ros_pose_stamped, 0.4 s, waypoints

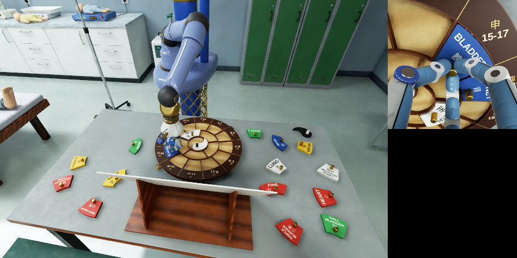R 559 224 39, 0 -1 -100, -53 -85 0, 7, tips 0 -10 146, 9 5 146, -11 7 146. Base. Camera 1088 535 659, -70 -29 -65, -35 93 -3
pose: {position: {x: 0.5591, y: 0.2236, z: 0.0388}, orientation: {x: 0.962, y: -0.275, z: 0.001, w: 0.003}}
gripper: {position: 0.0069}
thumb: {thumb_x: 0.0000, thumb_y: -0.0103, thumb_z: 0.1462}
index: {index_x: 0.0094, index_y: 0.0054, index_z: 0.1463}
middle: {middle_x: -0.0113, middle_y: 0.0066, middle_z: 0.1460}
base: {forward: 0.0000, left: 0.0000, turn_left: 0.000}

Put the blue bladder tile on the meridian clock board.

pose: {position: {x: 0.5593, y: 0.2238, z: 0.0387}, orientation: {x: 0.962, y: -0.275, z: 0.001, w: 0.003}}
gripper: {position: 0.0128}
thumb: {thumb_x: 0.0000, thumb_y: -0.0130, thumb_z: 0.1464}
index: {index_x: 0.0124, index_y: 0.0070, index_z: 0.1468}
middle: {middle_x: -0.0142, middle_y: 0.0082, middle_z: 0.1464}
